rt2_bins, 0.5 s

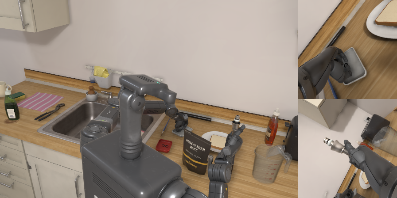R 518 -41 243, 54 80 26, 82 -57 6, 0, tips 64 96 78, 23 43 57, 5 43 52, -12 41 46, -28 38 49. L 671 305 -1, 2 0 -100, -100 1 -2, 3, tips 17 -34 106, 18 -61 107, 6 -43 71, -9 -40 63, -21 -39 57. Base. Camera -418 -475 865, 64 62 -45, 70 -71 2

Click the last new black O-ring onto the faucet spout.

0 128 128 128 128 128 128 255 128 128 128 128 128 128 128 128 128 128 128 128 128 128 128 128 132 127 128 128 128 238 128 128 128 127 127 128 128 128 130 128 128 130 128 128 129 128 128 128
